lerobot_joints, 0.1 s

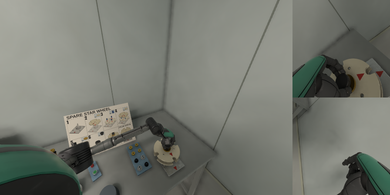R joints -30 23 78 130 68 -87 -45, 211 -567 1134, 17 -33 -93, 98 15 13, 64, tips 15 -7 124, 15 101 125, 6 44 74, -10 41 66, -21 39 60. L joints 35 37 -44 95 47 -60 3, 520 127 956, 0 0 -100, -82 57 0, 32, tips 21 -23 124, 24 -70 125, 5 -71 125, -10 -42 56, -22 -42 51. Torso joints 398. Base. Head 28 25. Camera 86 43 1489, 80 42 -43, 47 -88 -1
{"right_j1.pos": -30.0, "right_j2.pos": 22.9, "right_j3.pos": 77.9, "right_j4.pos": 130.0, "right_j5.pos": 68.0, "right_j6.pos": -86.8, "right_j7.pos": -45.1, "right_grip.pos": 67, "right_thumb_x.pos": 15.4, "right_thumb_y.pos": -7.1, "right_thumb_z.pos": 124.4, "right_index_x.pos": 14.8, "right_index_y.pos": 100.9, "right_index_z.pos": 125.2, "right_middle_x.pos": 6.2, "right_middle_y.pos": 43.8, "right_middle_z.pos": 74.1, "right_ring_x.pos": -9.7, "right_ring_y.pos": 40.6, "right_ring_z.pos": 65.7, "right_little_x.pos": -21.2, "right_little_y.pos": 38.9, "right_little_z.pos": 59.6, "left_j1.pos": 34.9, "left_j2.pos": 37.0, "left_j3.pos": -43.9, "left_j4.pos": 95.0, "left_j5.pos": 46.8, "left_j6.pos": -59.7, "left_j7.pos": 3.4, "left_grip.pos": 34, "left_thumb_x.pos": 20.8, "left_thumb_y.pos": -23.4, "left_thumb_z.pos": 123.9, "left_index_x.pos": 24.1, "left_index_y.pos": -70.4, "left_index_z.pos": 124.8, "left_middle_x.pos": 4.8, "left_middle_y.pos": -70.8, "left_middle_z.pos": 124.7, "left_ring_x.pos": -10.4, "left_ring_y.pos": -42.5, "left_ring_z.pos": 55.8, "left_little_x.pos": -22.0, "left_little_y.pos": -41.6, "left_little_z.pos": 50.9, "t1.pos": 397.9, "forward.pos": 0.0, "left.pos": 0.0, "turn_left.pos": 0.0, "pan.pos": 27.9, "tilt.pos": 25.0}

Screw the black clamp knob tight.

{"right_j1.pos": -30.0, "right_j2.pos": 23.0, "right_j3.pos": 77.8, "right_j4.pos": 129.9, "right_j5.pos": 68.0, "right_j6.pos": -86.8, "right_j7.pos": -45.0, "right_grip.pos": 67, "right_thumb_x.pos": 15.4, "right_thumb_y.pos": -7.9, "right_thumb_z.pos": 124.2, "right_index_x.pos": 14.8, "right_index_y.pos": 101.3, "right_index_z.pos": 125.0, "right_middle_x.pos": 6.2, "right_middle_y.pos": 43.8, "right_middle_z.pos": 74.2, "right_ring_x.pos": -9.8, "right_ring_y.pos": 40.6, "right_ring_z.pos": 64.9, "right_little_x.pos": -20.9, "right_little_y.pos": 38.8, "right_little_z.pos": 59.7, "left_j1.pos": 36.4, "left_j2.pos": 37.3, "left_j3.pos": -44.5, "left_j4.pos": 92.4, "left_j5.pos": 53.7, "left_j6.pos": -58.9, "left_j7.pos": -6.7, "left_grip.pos": 18, "left_thumb_x.pos": 12.5, "left_thumb_y.pos": -63.3, "left_thumb_z.pos": 106.0, "left_index_x.pos": 21.3, "left_index_y.pos": -50.2, "left_index_z.pos": 118.6, "left_middle_x.pos": 5.5, "left_middle_y.pos": -50.5, "left_middle_z.pos": 116.8, "left_ring_x.pos": -10.8, "left_ring_y.pos": -42.8, "left_ring_z.pos": 55.3, "left_little_x.pos": -21.6, "left_little_y.pos": -41.6, "left_little_z.pos": 50.9, "t1.pos": 397.9, "forward.pos": 0.0, "left.pos": 0.1, "turn_left.pos": 0.0, "pan.pos": 27.9, "tilt.pos": 25.0}
